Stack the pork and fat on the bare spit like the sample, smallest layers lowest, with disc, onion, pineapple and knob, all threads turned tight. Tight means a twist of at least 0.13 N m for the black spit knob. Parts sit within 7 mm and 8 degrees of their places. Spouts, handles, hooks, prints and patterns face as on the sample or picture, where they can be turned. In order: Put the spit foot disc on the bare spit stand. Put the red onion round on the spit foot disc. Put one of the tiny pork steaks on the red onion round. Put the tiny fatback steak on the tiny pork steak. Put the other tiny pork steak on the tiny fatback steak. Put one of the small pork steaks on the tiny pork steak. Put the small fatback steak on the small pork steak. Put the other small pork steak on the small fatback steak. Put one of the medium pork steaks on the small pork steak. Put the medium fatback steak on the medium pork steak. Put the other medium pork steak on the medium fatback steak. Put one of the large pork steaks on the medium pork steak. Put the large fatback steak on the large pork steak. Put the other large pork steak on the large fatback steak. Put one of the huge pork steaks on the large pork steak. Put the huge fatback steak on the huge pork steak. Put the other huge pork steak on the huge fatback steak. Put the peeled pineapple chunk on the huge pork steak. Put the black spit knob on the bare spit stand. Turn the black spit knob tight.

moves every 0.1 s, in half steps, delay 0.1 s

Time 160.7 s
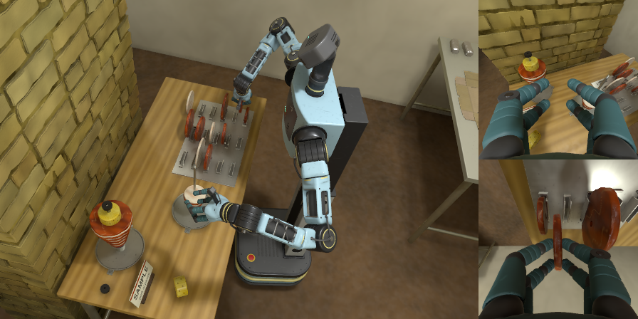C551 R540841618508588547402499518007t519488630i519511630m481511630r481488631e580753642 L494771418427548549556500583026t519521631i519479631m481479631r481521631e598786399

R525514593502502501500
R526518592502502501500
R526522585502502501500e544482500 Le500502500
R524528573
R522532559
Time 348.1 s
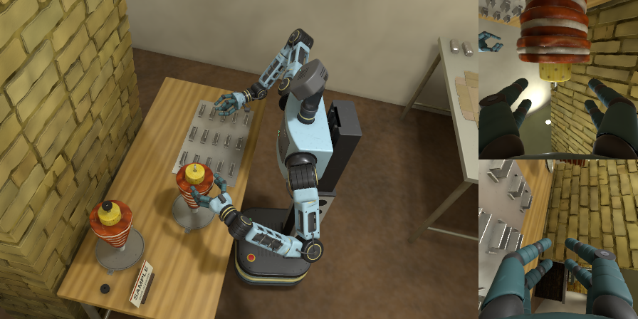C551 R511836591414518453484402491019t519482631i519518631m481518631r481483631e600766639 L501805457441510580420501440088t519552631i519448631m481448631r481551631e601835413

L474488482478500479500
L474490489480500483500
L477492494483498486500
L485494497490498490500
hold
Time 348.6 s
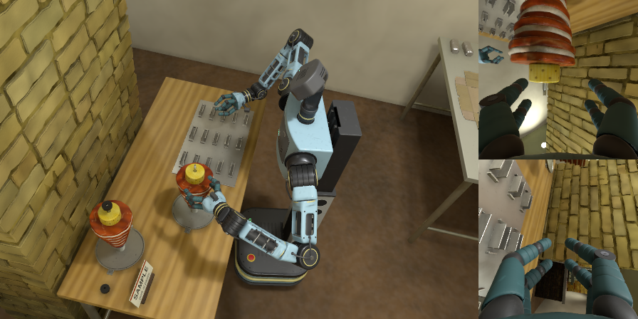C551 R511836591414518453484402491019t519482631i519518631m481518631r481483631e600766639 L495804453444530577420503440088t519552631i519448631m481448631r481551631e593824401

hold
hold
hold
L502500501 B501505497
B504514493
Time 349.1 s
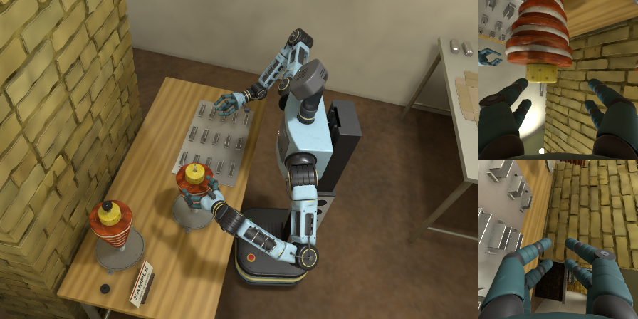C551 R511836591413518453484402492019t519482631i519518631m481518631r481483631e600766639 L494803453444533576420503440088t519552631i519448631m481448631r481551631e591822399

B507525488
B509535483
B511544478
B514551474
B516557471
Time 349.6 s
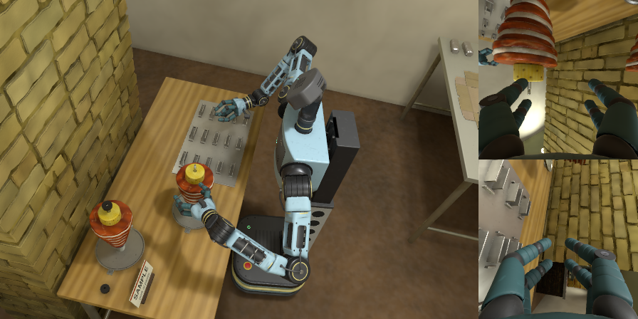C551 R511836580411518458484402492019t519482631i519518631m481518631r481483631e603766626 L486804443448533579417504444088t519552631i519448631m481448631r481551631e582822386

B517562469
B518565467
B519567466
B519567466
B518566467
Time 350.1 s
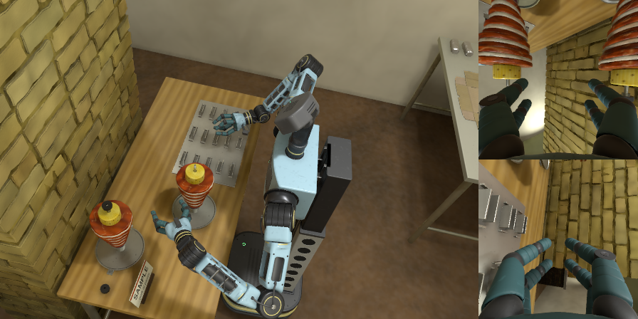C551 R510836557407518469483402494019t519482631i519518631m481518631r481483631e606766593 L469804424458533585411503454088t519552631i519448631m481448631r481551631e558822357

B517562469
B516557471
B515551474
B512544478
B509535483
